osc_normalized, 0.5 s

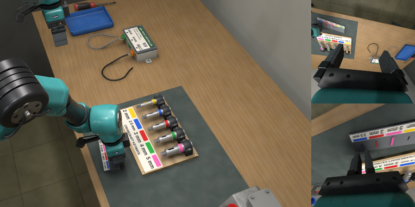R 567 -110 31, 10 -1 -100, 15 99 0, 12. L 493 194 337, 0 0 -100, 0 100 0, 94. Camera 387 -889 1091, 26 65 -72, 93 -38 -1

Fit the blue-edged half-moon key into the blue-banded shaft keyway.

[-0.028, 0.010, -0.091, 0.000, 0.000, 0.000, 0.74, 0.000, 0.000, 0.000, 0.000, 0.000, 0.000, -1.00]
